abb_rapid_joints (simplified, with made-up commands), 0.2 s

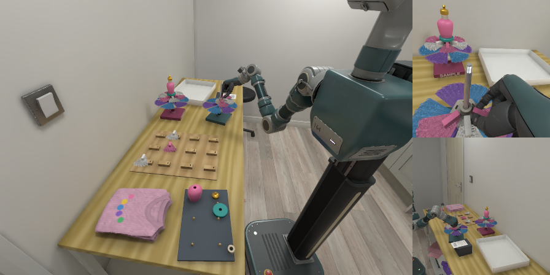R joints 1 29 77 103 43 -95 1, 290 -622 150, 41 25 -88, 62 -78 7, 0, tips 16 37 124, 16 59 125, 7 44 65, -10 42 59, -21 41 53. Torso joints 705. Base. Camera 526 435 634, -10 -79 -60, -99 11 2
MoveAbsJ [1.5,28.5,77.5,102.6,43.2,-95.3,0.9], v10, fine, tool0;
g_MoveTo 0.0;
Set_thumb [16.3,37.2,123.9];
Set_index [15.9,59.2,124.9];
Set_middle [7.2,44.4,65.2];
Set_ring [-9.7,41.7,58.6];
Set_little [-21.2,40.8,53.1];
Set_torso [705.2];
Set_base [0.0,0.0,0.0];

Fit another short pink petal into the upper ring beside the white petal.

MoveAbsJ [1.3,28.1,77.5,102.3,43.1,-94.7,0.4], v30, fine, tool0;
Set_thumb [17.0,41.6,122.6];
Set_index [16.6,54.6,123.3];
Set_middle [6.1,44.4,66.3];
Set_ring [-9.8,41.7,58.6];
Set_little [-20.9,40.9,53.2];
